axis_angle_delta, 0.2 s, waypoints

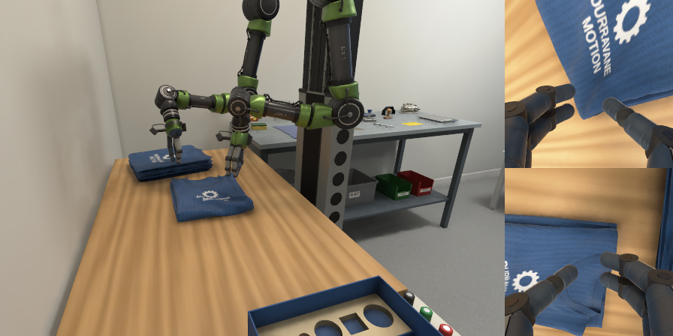R 503 -86 927, 0 5 -100, 7 -100 -5, 22, tips 0 -20 145, 12 20 147, -12 19 147. L 349 128 919, 31 28 -91, -58 -70 -42, 28, tips 0 23 145, 12 -22 146, -12 -22 146. Base. Camera 675 995 1284, -39 -85 -35, -91 42 0

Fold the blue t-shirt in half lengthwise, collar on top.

right position: 0.0 0.0 0.0; gripper: 2.2; thumb: 0.0 0.0 0.0; index: 0.0 0.0 0.0; middle: 0.0 0.1 0.0
left position: -0.5 -0.7 -0.2; rotation: 0.37 -0.12 -0.92 12.2; gripper: 2.8; thumb: 0.0 -0.1 0.0; index: 0.0 0.0 0.0; middle: 0.0 -0.1 0.0
base: 0.0 0.0 0.0
